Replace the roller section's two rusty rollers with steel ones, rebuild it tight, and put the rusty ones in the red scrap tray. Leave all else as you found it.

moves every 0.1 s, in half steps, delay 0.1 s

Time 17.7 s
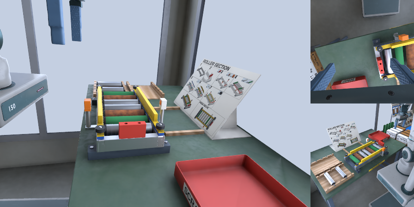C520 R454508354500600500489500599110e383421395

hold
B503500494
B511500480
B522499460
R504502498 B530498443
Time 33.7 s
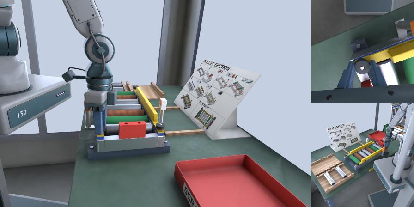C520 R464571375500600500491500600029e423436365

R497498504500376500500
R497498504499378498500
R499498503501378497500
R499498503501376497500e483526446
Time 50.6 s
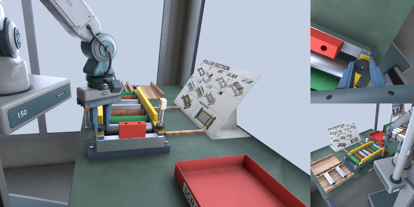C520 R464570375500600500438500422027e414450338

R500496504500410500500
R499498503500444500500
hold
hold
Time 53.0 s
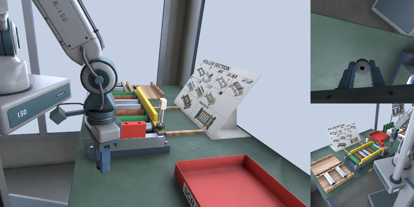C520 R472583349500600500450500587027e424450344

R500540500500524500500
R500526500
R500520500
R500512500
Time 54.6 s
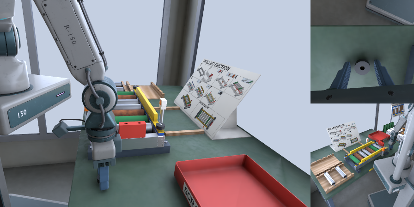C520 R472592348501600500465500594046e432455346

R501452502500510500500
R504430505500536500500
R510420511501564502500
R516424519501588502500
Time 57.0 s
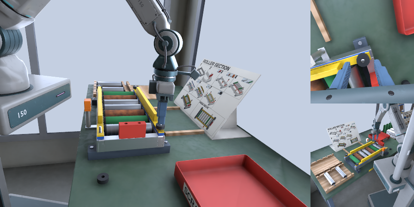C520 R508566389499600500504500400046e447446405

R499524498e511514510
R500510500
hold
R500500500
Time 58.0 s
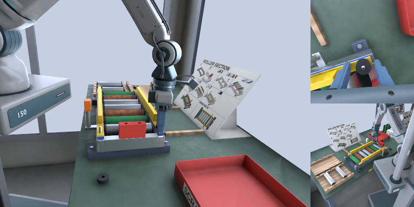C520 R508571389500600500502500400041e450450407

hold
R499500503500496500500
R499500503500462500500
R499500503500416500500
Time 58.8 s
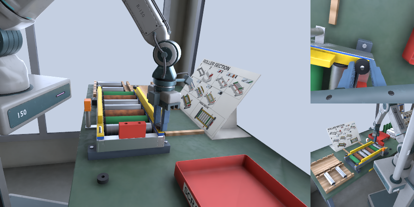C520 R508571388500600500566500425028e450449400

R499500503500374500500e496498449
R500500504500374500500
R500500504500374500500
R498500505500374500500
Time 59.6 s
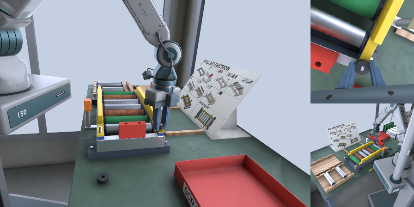C520 R508571388500600499564500577027e448449382

R500498504500374500500
R500498504500374500500
R500498504500374500500
R501498506500374500500e496522449
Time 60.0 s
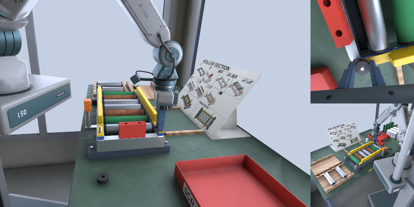C520 R508571388500600499482501598027e447452372

R501498506502374499500
R501498506502374499500
R499498507502374499500
R499498507501376497500
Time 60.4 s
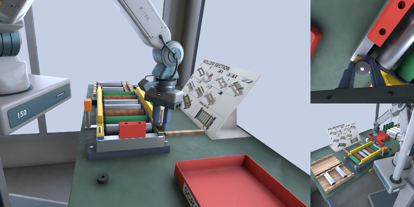C520 R508571388500600499413500550027e446456363

R499498507501374497500
R499498507502374499500e496532453
R499498507502374499500
R499498507502374499500
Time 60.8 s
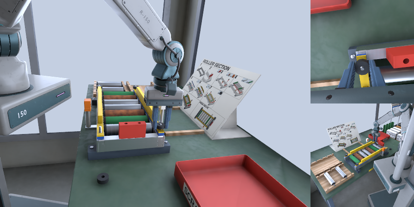C520 R508571388500600499406499466027e446461354

R497498508502374499500e496536460
R497498508502374499500
R496498506502374499500
R496498506502376499500
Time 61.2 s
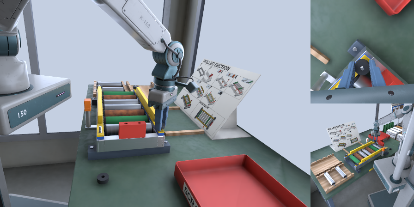C520 R509571388500600499465499406027e445468347

R496498506502386499500e495532471
R496498506502402499514
R496498506502436499512
hold
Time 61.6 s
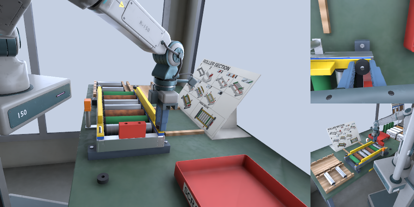C520 R508571389500600500541500409040e445474342

hold
hold
R501500497
hold
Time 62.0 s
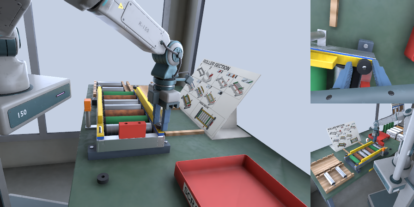C520 R508571389500600500552500414039e444475341

hold
hold
R499498503500498500500
hold
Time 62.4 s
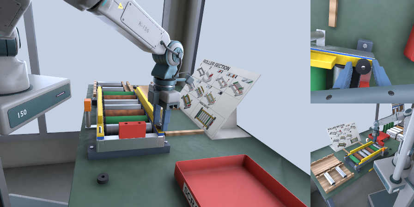C520 R508571388500600500552500414039e444475341

hold
hold
R500500500500548500500e501490506
R500500500500596500500
R500500500500622500500
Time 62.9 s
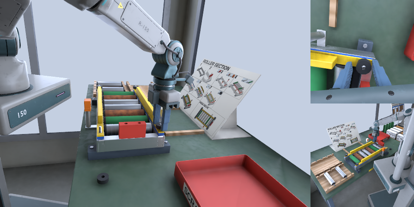C520 R508571389500600500543500410039e444474341

R500500500501624502500e502468528
R500500500501624502500
R500500500501624502500
R501498502500624500500e502468532
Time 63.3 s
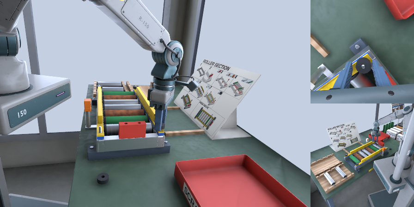C520 R508571389500600500460500408039e445468347

R500498500501624502500
R500500500501624502500
R500500500501624502500
R500500500500624500500
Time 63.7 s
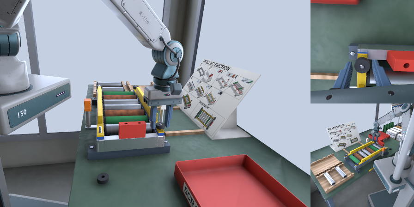C520 R508571389500600500404500471039e445461354

R499500498501624502500e504474540
R500500500501622502500
R500500500501622502500
R500498500499624503500e504480545
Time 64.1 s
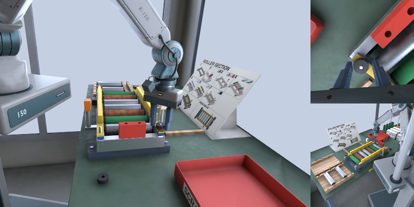C520 R508571389500600500416500555039e446456363

R500498500501624502500
R502500499500624500500
R500500500500624500500
R500500500501622502500
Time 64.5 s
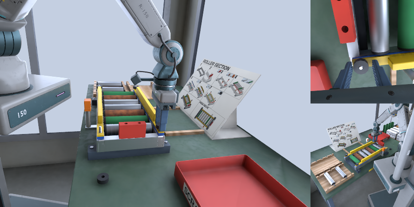C520 R508571389500600500477500597039e447452372

R499500498501622502500e504490540
R499500498500624500500
R500500500500624500500
R498500501500622500500
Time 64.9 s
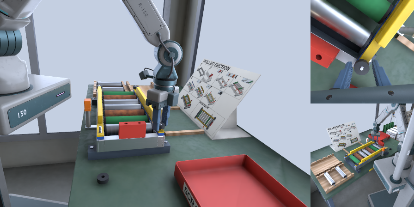C520 R508571389500600500567500574039e448449381

R500500500500622500500
R500500500500624500500e504498540
R500500500500624500500
R499500498501624502500
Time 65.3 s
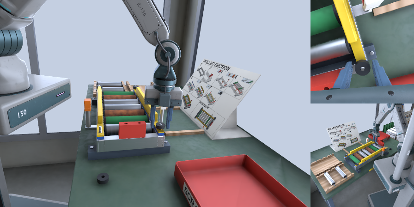C520 R508571389500600500600500497039e449448391

R500500500500622500500
R500500500500622500500
R500500500500620500500
R501500497500610500500
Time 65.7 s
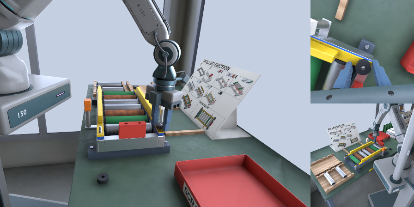C520 R508571389500600500562500422039e449448400

R499500498500590500483e502504528
R500500500500554500500
R499500503500522500500
hold
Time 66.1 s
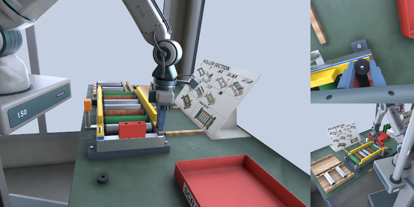C520 R508571388500600500504500400028e450449406

R498500501500500500493
R498500501500500500504
hold
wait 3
R499500503500450500500
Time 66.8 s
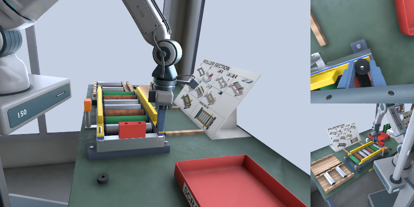C520 R508571388500600500502500400028e450449407

R499500503500402500500
R499500503500376500500
R499500503500376500500
R500500504500376500500
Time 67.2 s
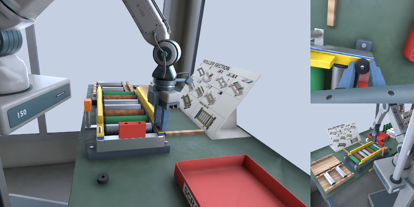C520 R508571388500600500561499421027e450449402

R500500504500374500504e495498447
R500500504500374500500
R500500504500374500500
R500498504500374500500
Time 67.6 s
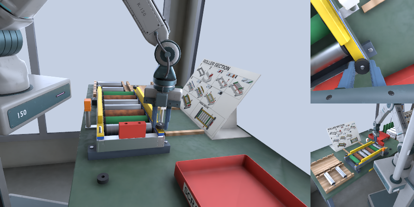C520 R508571388500600500600500495027e449448392

R498498505500374500500
R498498505500374500500
R498498505500374500500
R498498505500374500500e497512446
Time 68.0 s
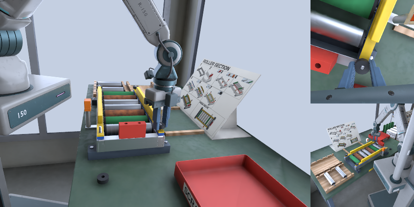C520 R509571388500600500569500573027e448449383

R498498505500374500500
R498498505500374500500
R498498505500374500500
R498498505500374500500
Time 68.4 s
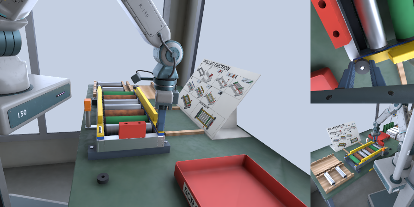C520 R509571388500600500489500599027e447451373

R498498505500374500500
R498498505500376500500
R498498505499376498500e497526451
R498498505499374498500
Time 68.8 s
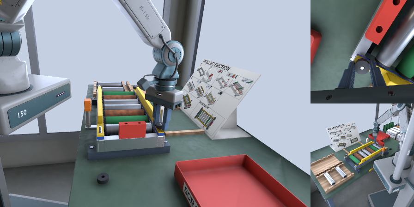C520 R509571388500600500424500564027e446455365

R498498505499374498500
R498498505501374497500
R498498505501374497500
R498498505501374497500e495534458
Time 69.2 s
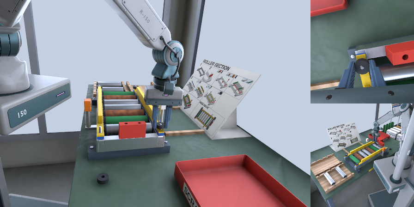C520 R508571388500600499404500473027e446460356

R500498504501374497500
R500498504502374499500
R500498504502374499500
R500496504501374497500e496536464
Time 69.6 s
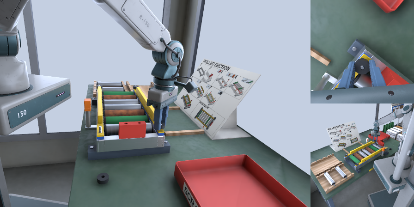C520 R508571388500600499459499409027e445467348

R500496504501376497500
R501496506502390499500
R501496506502408499515
R501496506502444499512
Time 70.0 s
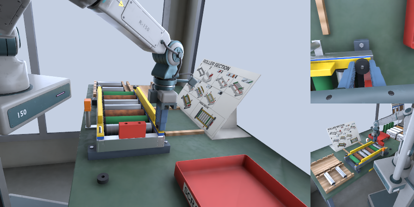C520 R508571388500600499529499404027e445473342

R500498504502476499500
hold
hold
hold
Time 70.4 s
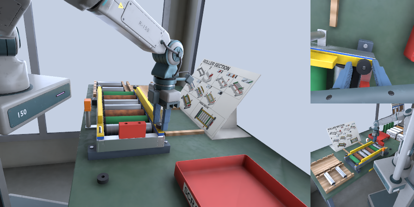C520 R508571389500600500552500415039e444475341

R499498498
R500500496500508500500
R499500498500548500500e498492505
R501500502500592500500
R501500502501618502500
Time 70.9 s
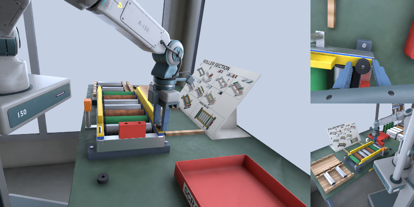C520 R508571388500600500541500409039e444474341

R500498500501624502500e502466528
R499500498501624502500
R500500500501624502500
R500500500500624500500e502468532
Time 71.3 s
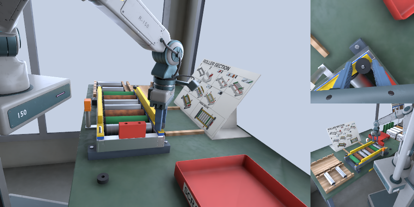C520 R508571388500600500460500408039e444468347

R500498500500624500500
R500500500501624502500
R500500500501624502500
R500500500501622502500
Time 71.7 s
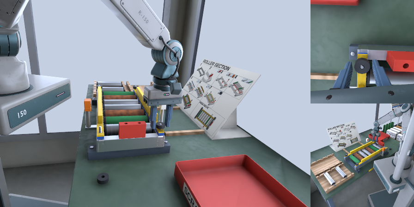C520 R508571388501600500404501472039e445461354

R499498498501622502500e503474539
R500498500501624502500
R500500500501624502500
R500500500501624502500
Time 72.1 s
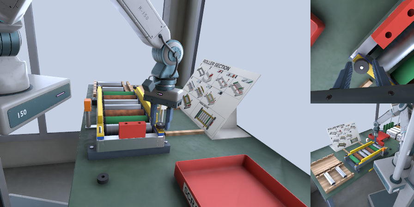C520 R508571388500600500416500555039e446456362

R500500500501624502500e505482542
R500500500501622502500
R500500500501622502500
R500500500500624500500
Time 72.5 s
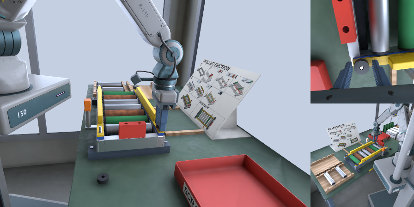C520 R508571388500600500487500599039e447452371

R500500500498624501500e504488545
R499500498501622502500
R499500498501622502500
R499500498500624500500
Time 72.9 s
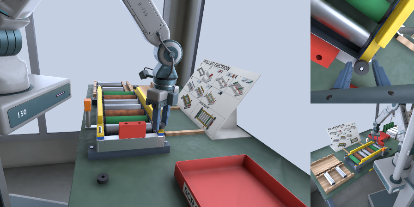C520 R508571389500600500567500574039e448449380

R501500502500624500500
R500500500500624500500
R499500498500622500500
R500500500500622500500e504500540
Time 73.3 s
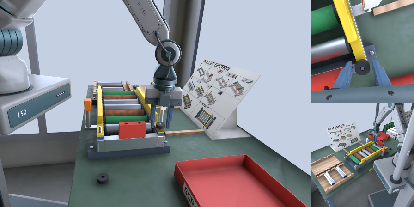C520 R508571388500600500600500496039e449448390

R500498500500624500500
R499500498500624500500
R500500500500620500500
R500500500500608500500
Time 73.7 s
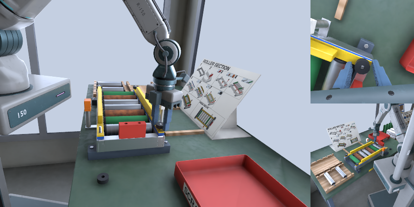C520 R508570388500600500562500421039e449448399

R500500500500590500483
R499500498500556500500
hold
R500500500500504500500
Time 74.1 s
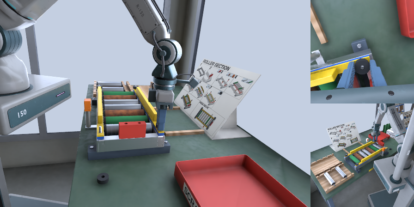C520 R508570388500600500504500400029e450449407

hold
R500500500500500500492
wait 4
R500500500500452500500e497496475
R500500500500404500500
